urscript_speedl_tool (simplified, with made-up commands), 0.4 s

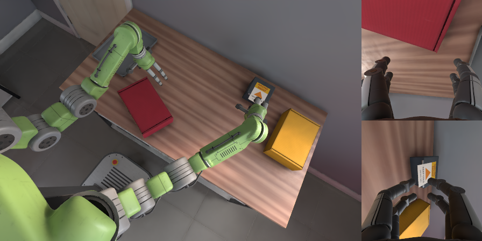R 410 815 340, 41 65 64, 34 -76 55, 24, tips 18 -20 146, 18 20 147, -18 20 146, -18 -19 146. L -79 812 500, 27 96 2, -70 18 69, 126, tips 18 74 146, 18 -74 147, -18 -74 146, -18 74 146. Base. Camera 947, 7 95 31, 100 -7 0

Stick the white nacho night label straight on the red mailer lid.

right: speedl(in_tool([0.003, -0.043, 0.070, -0.01, 0.03, -0.02]), a=5)
right: rq_move(207)
right: set_thumb([0.000, 0.000, 0.000])
right: set_index([0.000, 0.000, 0.000])
right: set_middle([0.000, 0.000, 0.000])
right: set_ring([0.000, 0.000, 0.000])
left: speedl(in_tool([0.000, 0.000, 0.000, 0.00, 0.00, 0.00]), a=5)
left: rq_move(0)
left: set_thumb([0.000, 0.000, 0.000])
left: set_index([0.000, 0.000, 0.000])
left: set_middle([0.000, 0.000, 0.000])
left: set_ring([0.000, 0.000, 0.000])
set_base([0.000, 0.000, 0.000])
